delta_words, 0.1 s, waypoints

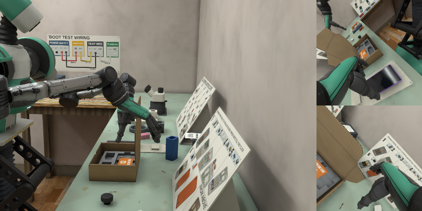R -59 327 992, -1 100 1, 97 1 25, 96, tips 15 -12 123, 21 106 124, 4 106 125, -13 107 122, -28 104 102. L -144 413 1388, 3 100 0, 2 0 100, 62, tips 15 6 125, 15 -100 125, 6 -43 74, -10 -40 66, -21 -39 59. Base. Camera 1285, 1 22 98, 100 -2 0

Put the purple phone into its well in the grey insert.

R right 0t500500500 L right 1 down 4 away 9 tipleft 1t500501500i500501500m500500500r500500499l500500499 B500500500
